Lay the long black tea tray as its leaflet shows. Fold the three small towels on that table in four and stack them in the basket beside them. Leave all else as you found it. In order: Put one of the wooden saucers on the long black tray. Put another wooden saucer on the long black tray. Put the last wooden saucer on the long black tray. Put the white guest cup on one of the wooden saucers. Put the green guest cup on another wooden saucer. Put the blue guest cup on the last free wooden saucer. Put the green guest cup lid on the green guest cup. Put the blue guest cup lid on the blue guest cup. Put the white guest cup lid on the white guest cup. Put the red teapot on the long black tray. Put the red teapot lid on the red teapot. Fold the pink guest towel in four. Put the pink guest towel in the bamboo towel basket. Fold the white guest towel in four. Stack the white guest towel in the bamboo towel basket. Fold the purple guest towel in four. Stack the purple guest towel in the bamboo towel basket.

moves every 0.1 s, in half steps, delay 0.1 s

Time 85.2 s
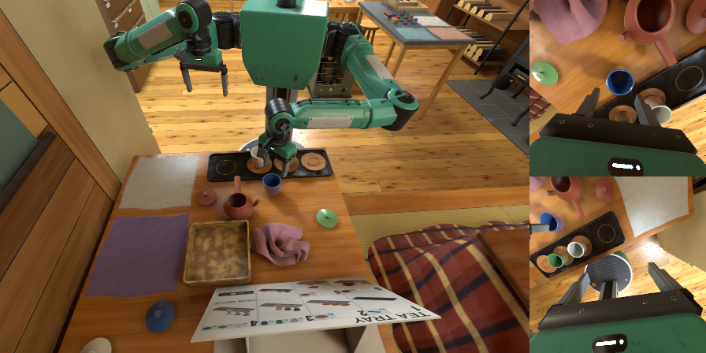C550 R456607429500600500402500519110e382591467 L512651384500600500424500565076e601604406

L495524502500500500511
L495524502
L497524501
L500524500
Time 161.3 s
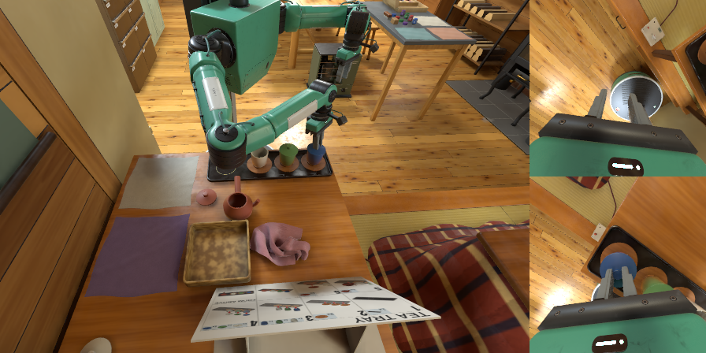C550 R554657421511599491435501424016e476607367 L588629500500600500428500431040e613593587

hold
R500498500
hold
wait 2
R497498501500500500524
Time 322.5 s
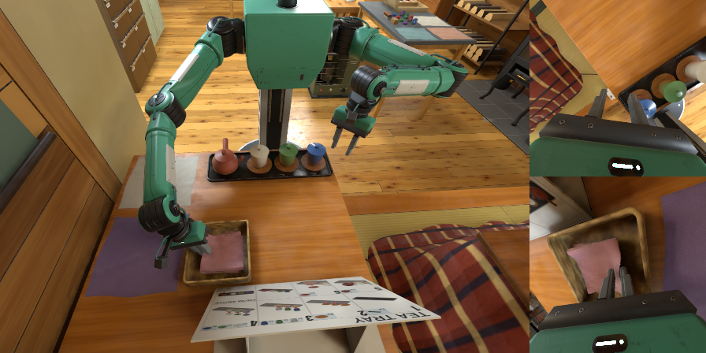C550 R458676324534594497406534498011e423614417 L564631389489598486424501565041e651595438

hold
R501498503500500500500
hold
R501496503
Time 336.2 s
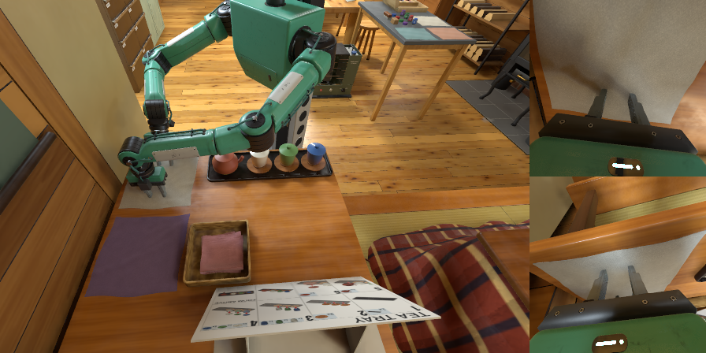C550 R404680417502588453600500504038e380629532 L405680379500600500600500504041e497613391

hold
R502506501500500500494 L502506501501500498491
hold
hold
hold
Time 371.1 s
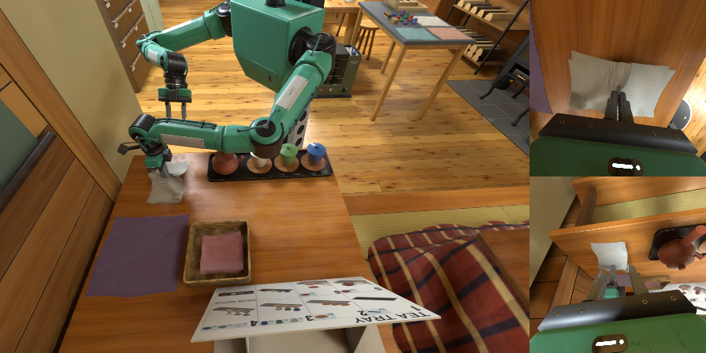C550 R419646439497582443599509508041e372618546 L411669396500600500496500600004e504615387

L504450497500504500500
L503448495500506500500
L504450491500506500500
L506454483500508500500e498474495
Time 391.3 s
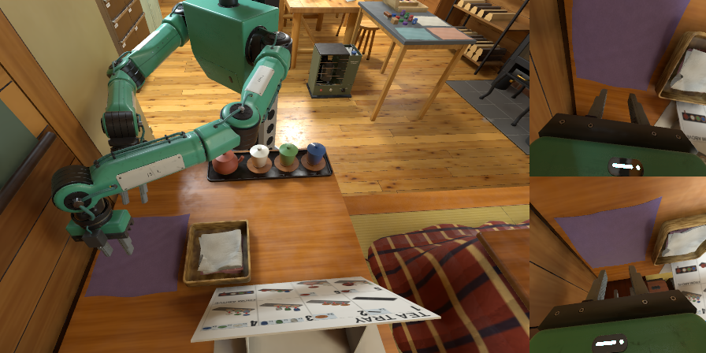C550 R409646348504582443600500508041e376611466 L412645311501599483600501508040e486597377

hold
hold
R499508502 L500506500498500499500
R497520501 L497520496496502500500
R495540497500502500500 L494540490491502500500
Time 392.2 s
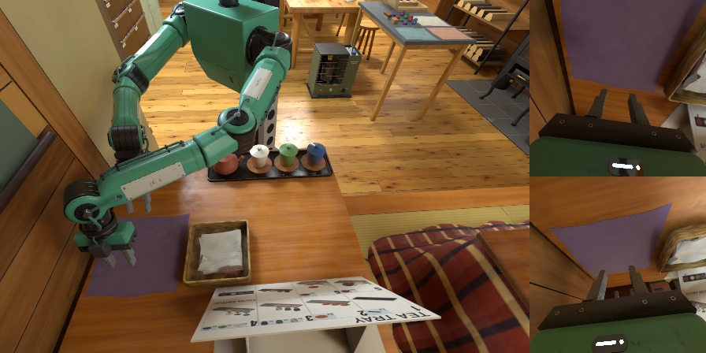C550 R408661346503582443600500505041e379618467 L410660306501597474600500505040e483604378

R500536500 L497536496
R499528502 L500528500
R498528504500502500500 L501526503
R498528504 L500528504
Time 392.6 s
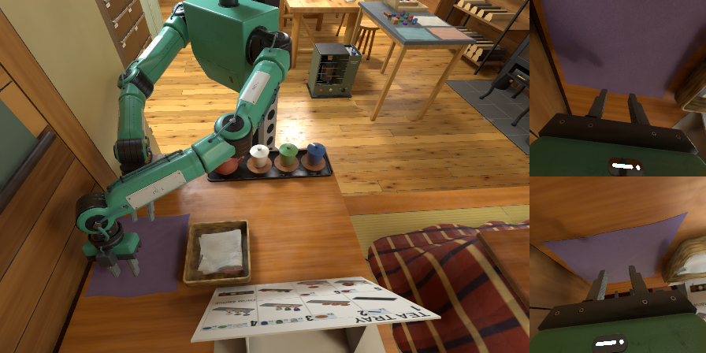C550 R408669346503582443600500505041e381621467 L410668304502596471600500505040e481608380

R499526502 L500528504
R501524503 L501524503
R500522504 L501520503
R500514504 L503514504
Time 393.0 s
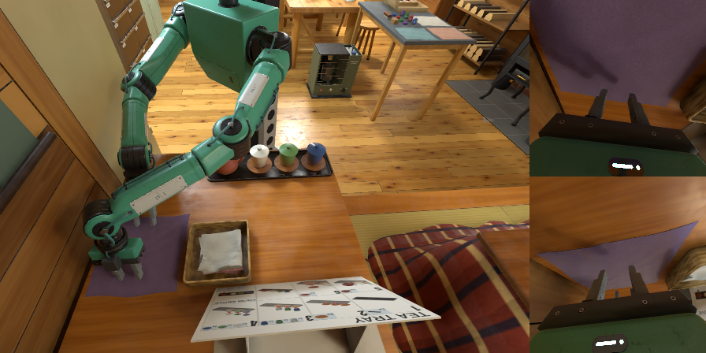C550 R408676346503582443600500505041e383623467 L409675304502596471600500505040e479611381

R501506503 L500508504
hold
hold
hold
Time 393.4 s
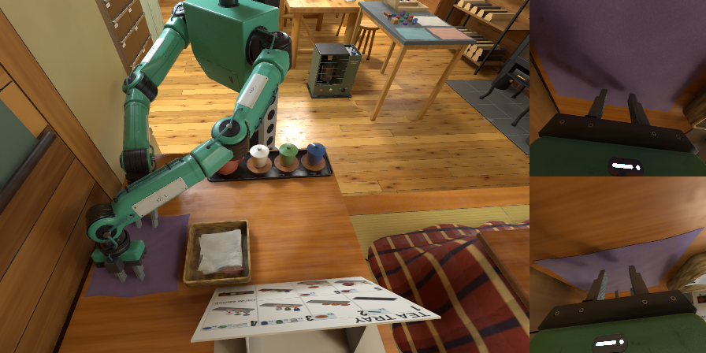C550 R408678346503582443600500505041e383624467 L409677304502596471600500505040e479612381

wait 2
R500500504 L503498504
R500502504 L503502504
R499504502 L500504504
R499504502 L500504504
R500504504 L500502504
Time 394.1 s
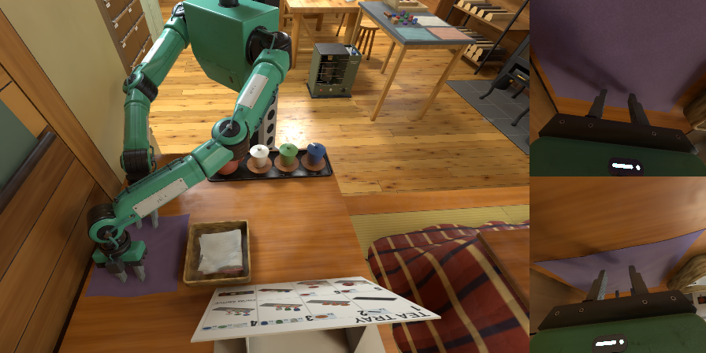C550 R407679346503582443600500505041e384624467 L409678304502596471600500505040e478612381

R500504504 L503502504
R501504503 L503504504
R501504503 L503504504
R501504503 L502504505
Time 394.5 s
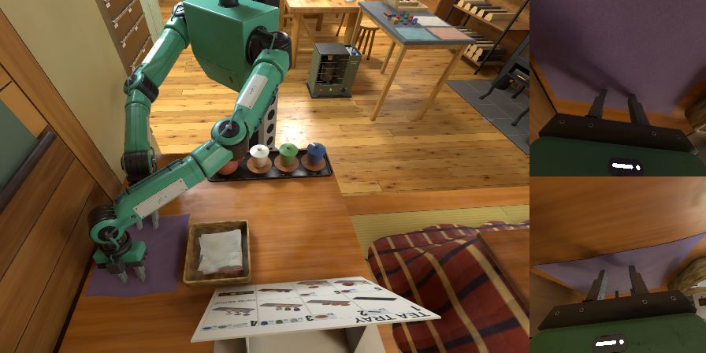C550 R408680346503582443600500505041e384625467 L409679304501596471600500505040e478613382

R498504504
R498506504500500500497 L501506503
R499506502500500500490 L501506503500500500492
hold
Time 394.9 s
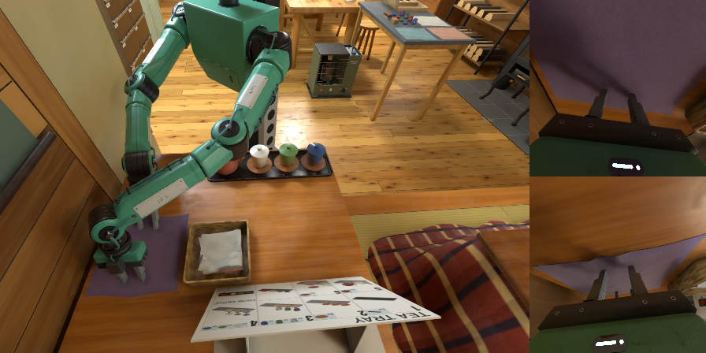C550 R408680346503582443600500505031e384625467 L409679304501596471600500505040e478613382

R499506502500500500500 L503504504
hold
R498504504500500500493 L503506504500500500492
hold
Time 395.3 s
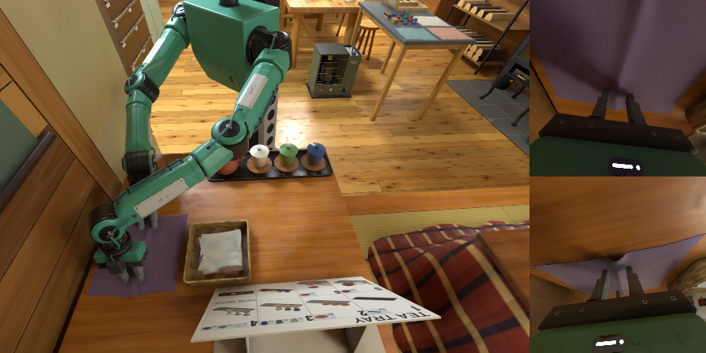C550 R408680346503582442600500505024e384625467 L409679304501596471600501505024e478613382

R498504504500500500492 L503504504501500498492
R498506504
hold
hold
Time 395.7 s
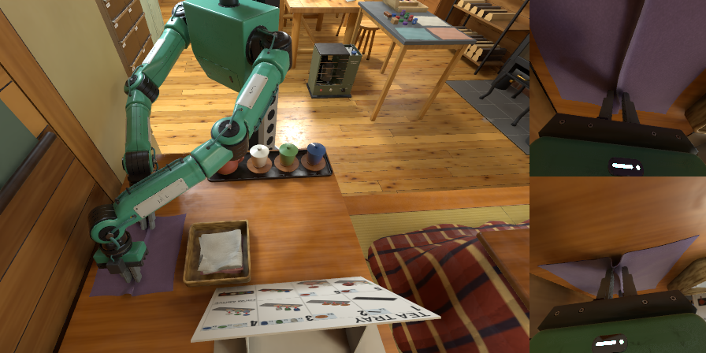C550 R408680346503581442600500505016e384625467 L410679304501596471600500505016e478613382

R498504504
hold
L501506503
hold
R499506502 L500504504
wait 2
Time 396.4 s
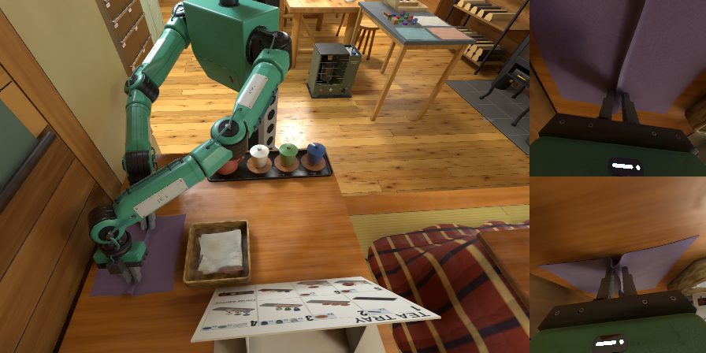C550 R408680346503581442600500505016e384625467 L409679304501596471600500505016e478613382

R498504504
hold
hold
R498506504
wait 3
R498504504
L503506504
R498506504
L501504503
hold
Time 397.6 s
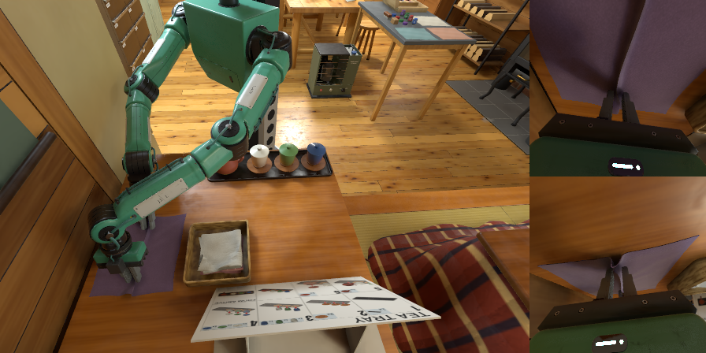C550 R408680346503581442600500505016e384625467 L409679304501596471600500505016e478613382

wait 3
R498504504 L503506504
hold
R498506504
L503504504
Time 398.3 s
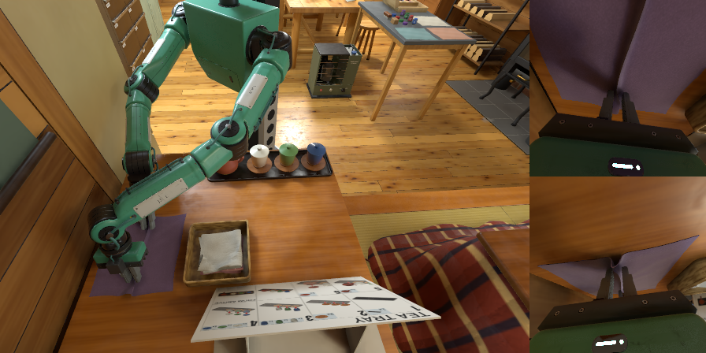C550 R408680346503581442600500505016e384625467 L409679304501596471600500505016e478613382

hold
hold
L500506504
R498504504
hold
R498506504 L503504504
hold
hold
hold
L503506504
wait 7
L503504504
hold
R498504504
R498504504503500499493 L503506504500500500493
R498506504
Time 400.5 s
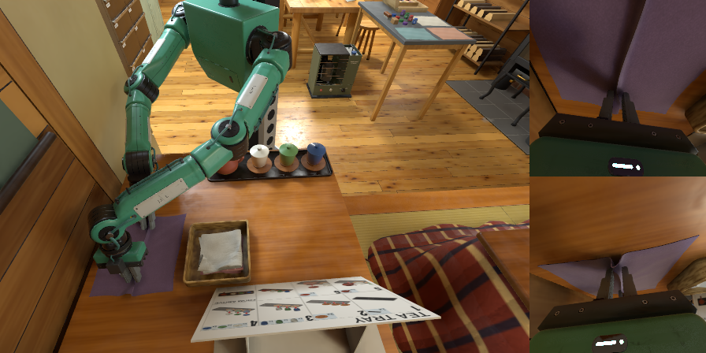C550 R408680346503581442600500505016e384625467 L409679304501596471600500505016e478613382

hold
R501504503502502501497 L500504504
hold
R499506502500500500506 L501506503
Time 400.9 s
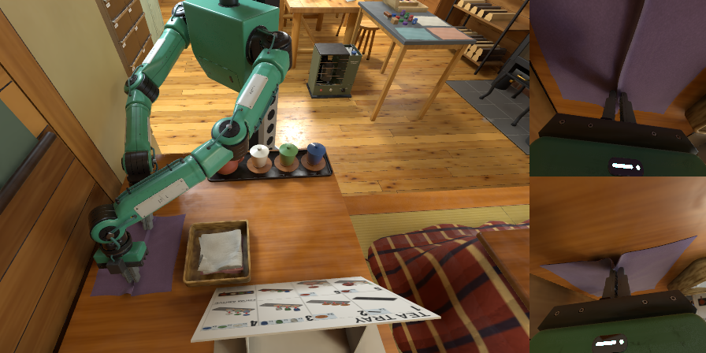C550 R408680346502582443600500504003e384625467 L409679304501596471600500505009e478613382

hold
R498504504
R498504504502500501495 L503504504500500500495
R498506504
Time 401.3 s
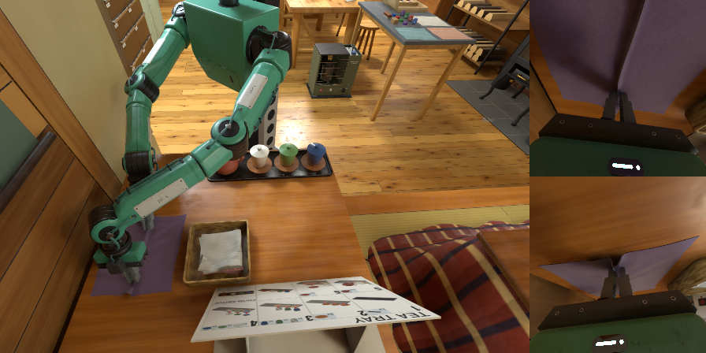C550 R408680346503582442600500505004e384625467 L409679304501596471600500505008e478613382

L503506504
hold
hold
hold
hold
hold
hold
R498504504
hold
R498506504
hold
L503504504
hold
L503506504
R498504504
hold
R498506504
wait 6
R498504504
hold
R498506504
hold
hold
hold
hold
hold
R498504504
hold
R498506504
hold
hold
hold
hold
hold
R498504504
hold
R498506504
hold
hold
hold
hold
hold
R498504504
hold
R498506504
hold
hold
hold
hold
R498500504 L503500504501500498500
R498494504 L503494504
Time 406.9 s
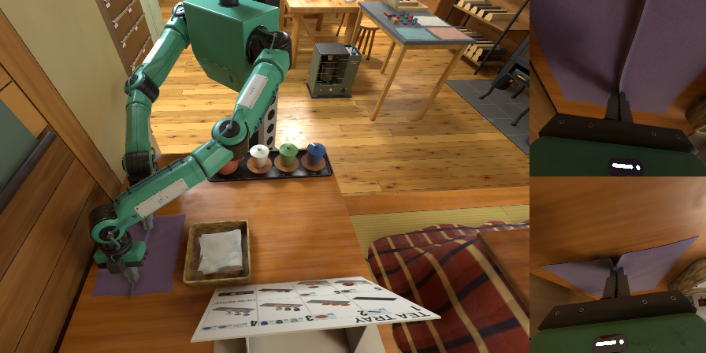C550 R408680346503582442600500505002e384625467 L409679304501596471600501505002e478613382

R498482504 L500482504
R498466504 L500466504
R498456504501500503500 L498456504499500502500
R496454505500500504500 L496452505500500504500
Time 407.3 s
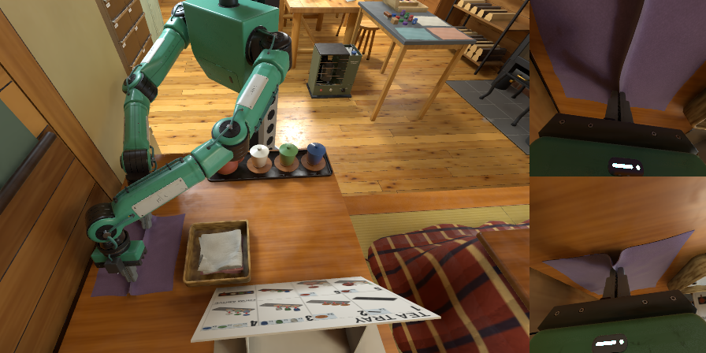C550 R407676346502582443600501505002e382622467 L409675304501596471600500505002e480611381

R494454504499500506500 L494454504499500506500
R492454503499500506500 L492454503498500508500
R490454502500500509500 L490454502500500509500
R487456503500500509500 L488454501500500509500
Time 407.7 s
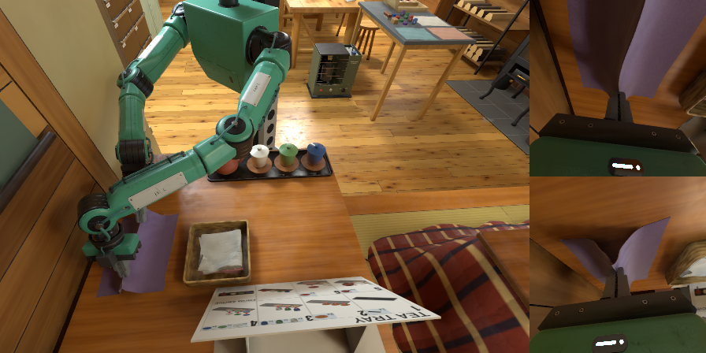C550 R406666346498582443600505505002e380617466 L408665304496595470600505505002e483607379

R483458503499500511500 L483458503499500511500
R477460502500500513500 L479460503500500513500
R472462502499500515500 L472464502499500515500
R470466501498500517500 L469466500498500517500
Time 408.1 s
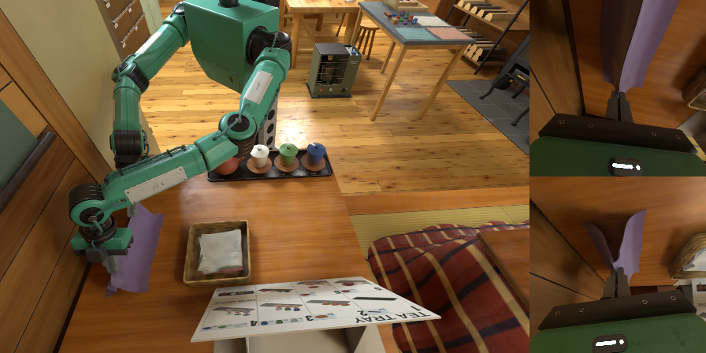C550 R401658345491581443599514505002e378612466 L404656304488595471599514505002e483605378

R469470500498500517500 L468470502498500517500
R470476501499500515500 L470474501499500515500
R474480503500500513500 L475480501498500513500
R479486503499500511500 L481486502499500511500
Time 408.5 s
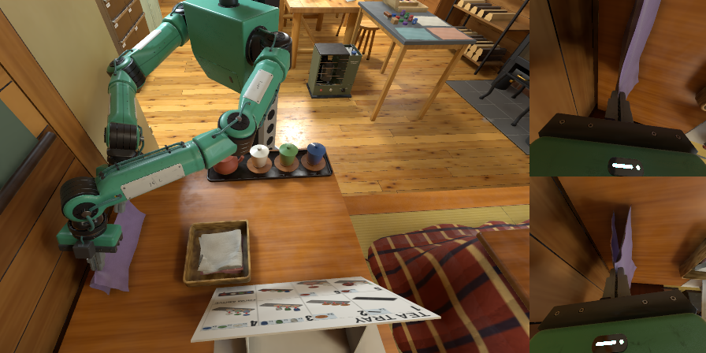C550 R395652345481579442596526505002e377607465 L397651303477593470597525504002e482604378

R486490502499500506500 L487490503500500509500
R492492503500500504500 L494494504
L498496504499500502500
hold
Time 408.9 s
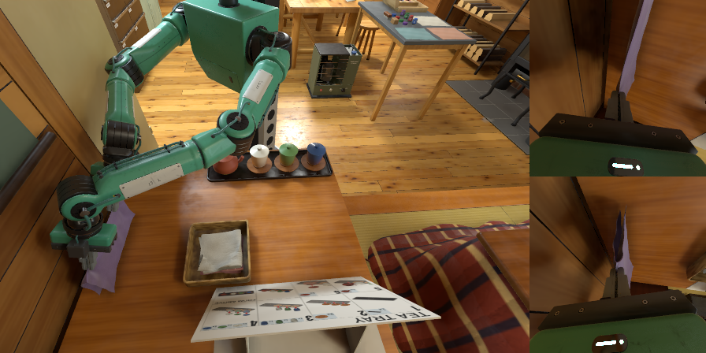C550 R392651345478578442595531505002e376606465 L394649303473591470595530504002e482604379

hold
hold
hold
hold
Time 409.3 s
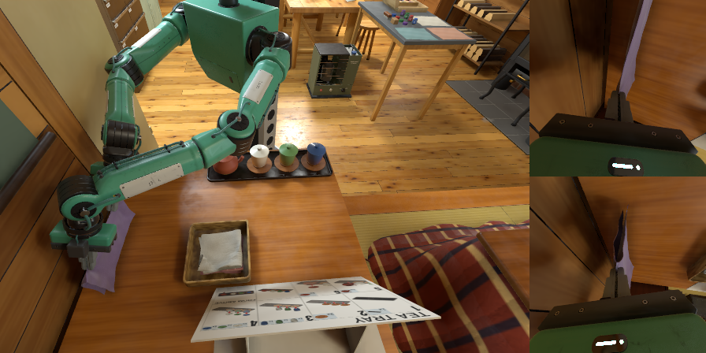C550 R392651345478578442595531505002e376606465 L394649303472591470595530504002e482604378

hold
hold
R503496504 L501496503499500502500
R507496504497500501500 L505496504
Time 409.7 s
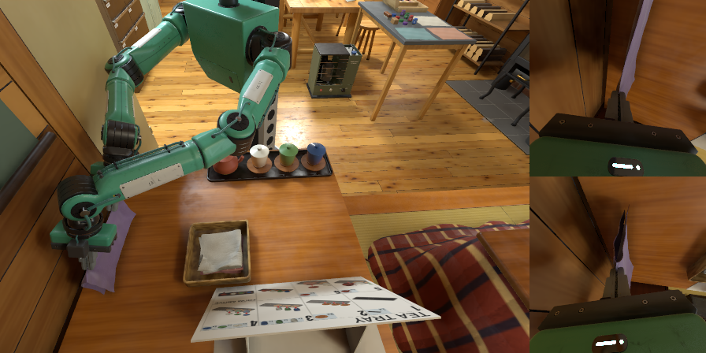C550 R392651345478578442595531505002e376606465 L394649303472591470595530504002e483604378

R512502503498500504500 L512502503498500504500
R516510503499502506500 L516510503500500504500e520508496
R521518503 L522516504500500504500e526508493
R524520505499500502500 L524518505e526518497
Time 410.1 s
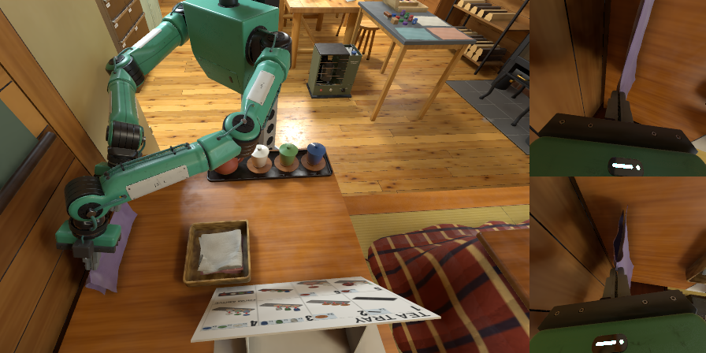C550 R395652345475577441594533504002e378608464 L397651303470590469594533504002e489605377

R523520507 L526520506499500502500e524520496
R524520505 L523522507e521516497
R524522505 L527520504
R526520506 L526520506
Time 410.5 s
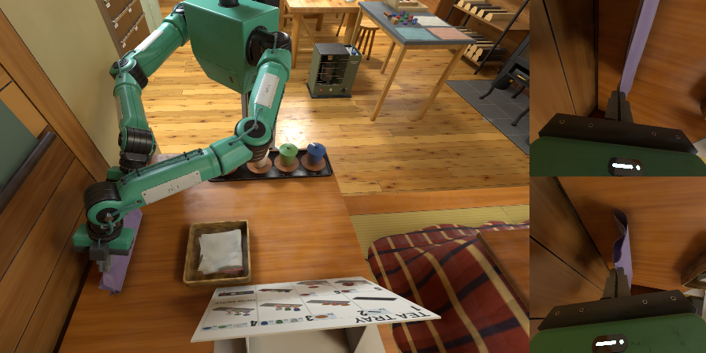C550 R401657345475577441594533504002e381610464 L402656304469590469594534504002e496609376

R526520506 L526520506501500498500
R526520506 L524518505
R524520505501500498500 L525520503
R524520505 L526520506
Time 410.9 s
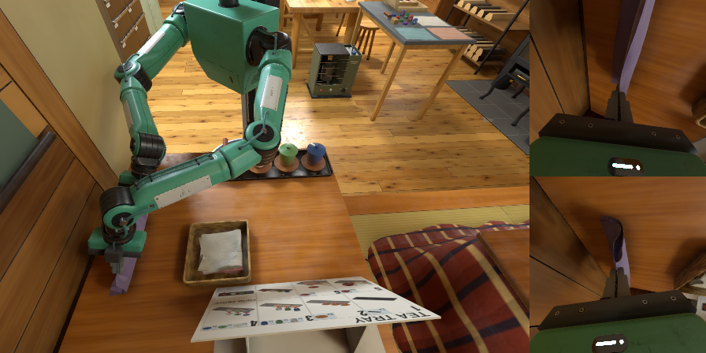C550 R406662346475577441594533504002e384613463 L408661304470590469594533505002e501612375

R524520505 L526518506501500498500
R526520506499500497500 L526518506
R526520506 L526520506499500497500
R524520505499500497500 L527520504499500497500
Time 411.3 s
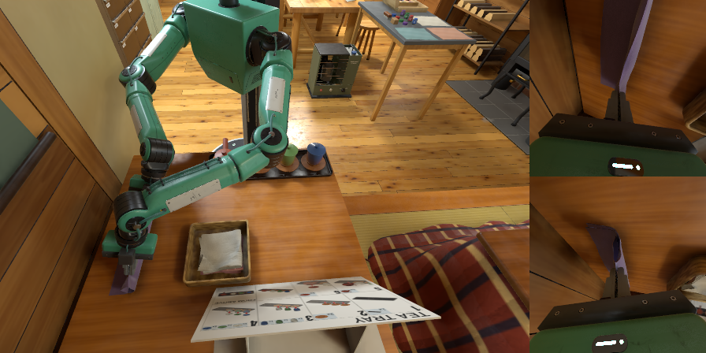C550 R412667346477578441595532504002e387616463 L414666305471591470595532505002e507614375

R526518506 L524520505499500497500
R525520508499500497500 L526520506500500496500
R526520506500500496500 L526518506
R526518506 L526518506501500498500
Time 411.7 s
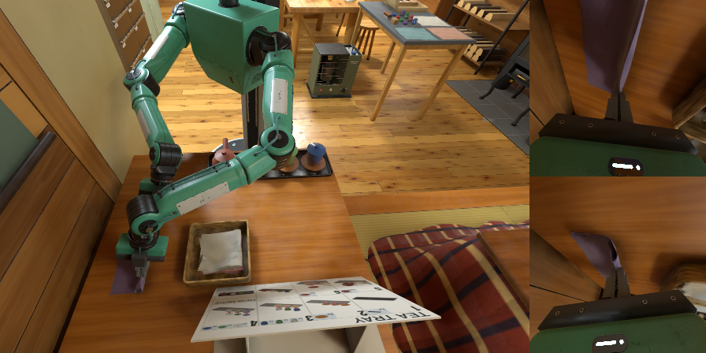C550 R417672347478578441595530504002e390618463 L419671306473591469595530504002e511616375

R524516505500500496500 L526518506500500496500
R522514506 L524514505500500496500
R518512504 L518510504
R515508505501500498500 L513508504499500497500
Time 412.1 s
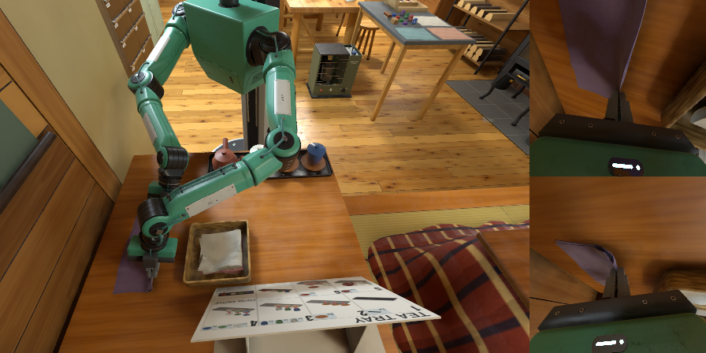C550 R422676348480579441596527504002e393621462 L424675306475592470596527505002e515617376

R509504504 L510504503
R505502504499500497500 L505500503501500498500
R503500504 L503498504
hold
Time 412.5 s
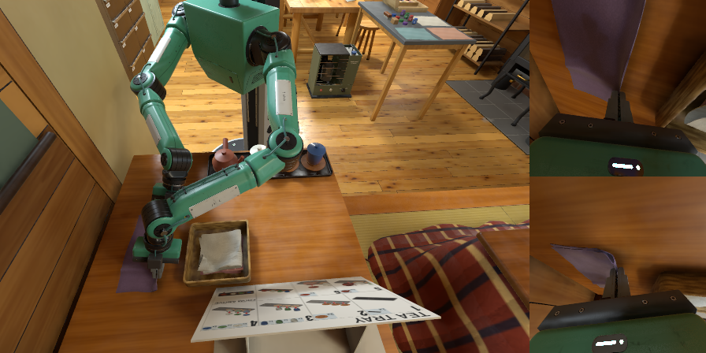C550 R424678348481579442597526504002e393621462 L426676307477592470596526505002e516617376

hold
R501496503500500500514 L501498503500500500508
R501496503500500500508 L503496504
R503494504500500500508 L504494502498500499516
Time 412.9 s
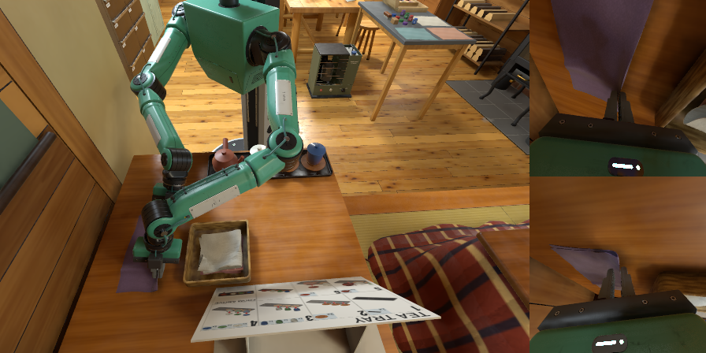C550 R425678348482579442597526504010e393621462 L426676307477592470596526505010e516617376

R505494504 L505494503
R507492504500500500508 L505492503500500500508
R505492503 L505492503
R505492503 L505490503
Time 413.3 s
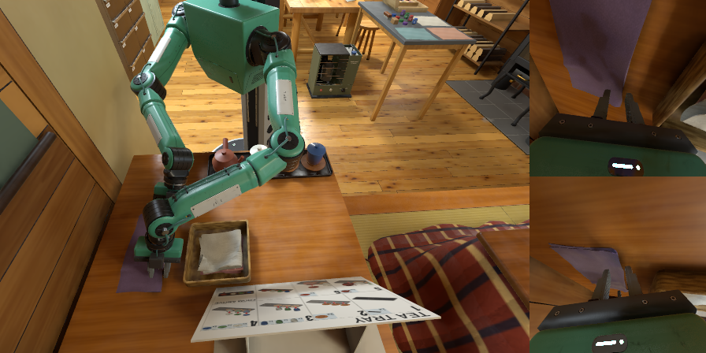C550 R426677348482579442597526504028e394621462 L428675307477592470597526505028e517617376

R503494504
hold
hold
R500492504 L500492504
R499486506501500498500 L500484504502500496500
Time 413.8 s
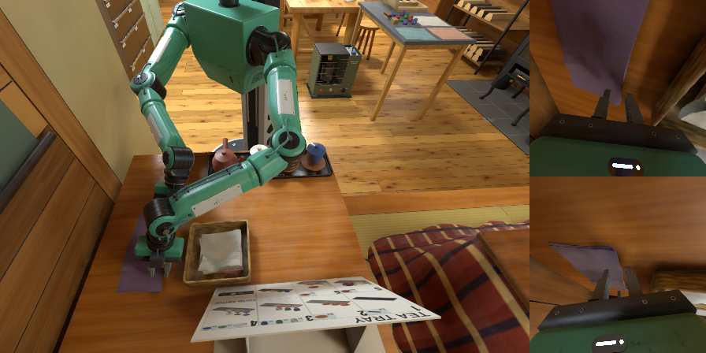C550 R426676348482579442597526504028e394620462 L428675307477592470597526505028e518616376

R497478510502500496500 L497470505504498493500
R497472514502500496500 L492462507504496491500
R497468519504502495500 L490462511504494491500e470474494
R497470519504502495500 L488466514504492491500e469476496
